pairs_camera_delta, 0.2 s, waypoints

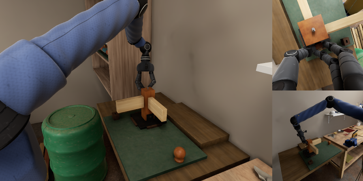R 60 -10 1117, 0 100 9, -100 0 3, 2, tips 0 -15 175, 15 22 178, -15 -4 173. Base. Camera 606, -2 -93 -38

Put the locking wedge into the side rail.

position x=+0 y=+10 z=+2 grip=-2 thumb thumb_x=+0 thumb_y=+17 thumb_z=-7 index index_x=+0 index_y=-24 index_z=-10 middle middle_x=+0 middle_y=-5 middle_z=-3 | base forward=+0 left=+0 turn_left=+0.0
